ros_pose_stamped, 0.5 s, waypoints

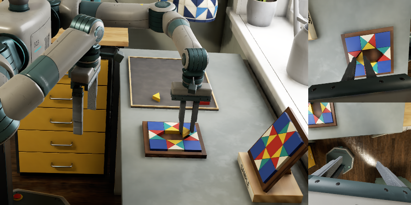R 381 -352 227, 0 0 -100, 0 -100 0, 128. L 652 -43 54, 0 0 -100, -98 -22 0, 27. Camera 707 -1547 967, -10 87 -48, 98 16 8
right_pose: {position: {x: 0.3805, y: -0.3524, z: 0.2271}, orientation: {x: -1.000, y: 0.001, z: 0.001, w: 0.000}}
right_gripper: {position: 0.1280}
left_pose: {position: {x: 0.6522, y: -0.0431, z: 0.0535}, orientation: {x: -0.781, y: 0.624, z: -0.001, w: 0.001}}
left_gripper: {position: 0.0266}

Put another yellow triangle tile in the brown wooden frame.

right_pose: {position: {x: 0.3805, y: -0.3522, z: 0.2272}, orientation: {x: -1.000, y: 0.001, z: 0.001, w: 0.000}}
left_pose: {position: {x: 0.6506, y: -0.0427, z: 0.0486}, orientation: {x: -0.784, y: 0.621, z: -0.001, w: 0.001}}
left_gripper: {position: 0.0224}
